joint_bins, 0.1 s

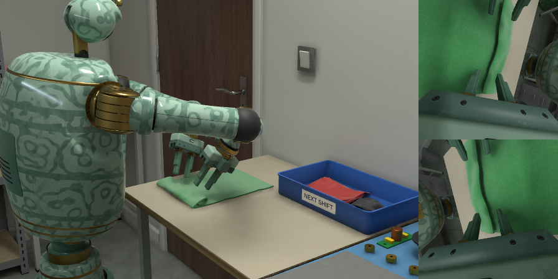R joints 89 26 -102 86 -88 84 -59, 427 -55 851, -44 32 -84, 88 0 -47, 35. L joints 84 30 -95 88 -96 90 -60, 427 80 849, -43 -32 -84, -89 0 45, 35. Torso joints 295. Base. Camera -459 -1491 1491, 51 81 -28, 84 -54 -2

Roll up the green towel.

135 138 121 165 92 108 170 89 130 140 125 165 96 111 162 88 128 128 128 128
